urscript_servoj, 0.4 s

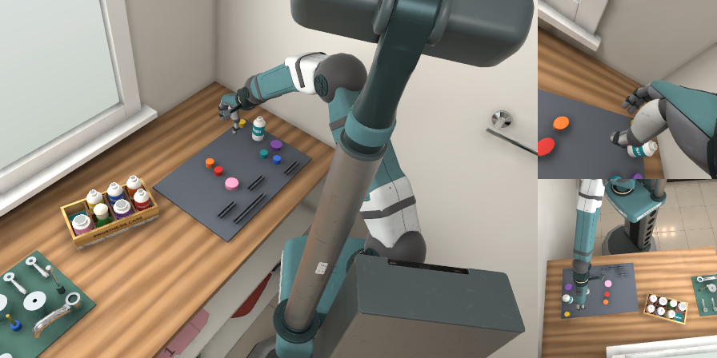R joints -35 44 90 9 1, 594 388 131, 0 1 -100, 83 56 1, 51, tips 15 14 125, 24 80 126, 6 80 126. Torso joints 656. Base. Camera -402 282 1013, 67 -3 -75, 8 -99 11
servoj([-0.6045, 0.7696, 1.5659, 0.1550, 0.0154])
rq_move(119)
set_thumb([0.015, 0.014, 0.125])
set_index([0.024, 0.080, 0.126])
set_middle([0.006, 0.080, 0.126])
set_torso([0.656])
set_base([0.000, 0.000, 0.0000])

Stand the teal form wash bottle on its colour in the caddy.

servoj([-0.4512, 0.8348, 1.4555, 0.2054, 0.0005])
rq_move(120)
set_thumb([0.016, 0.013, 0.125])
set_base([0.000, 0.000, 0.0003])
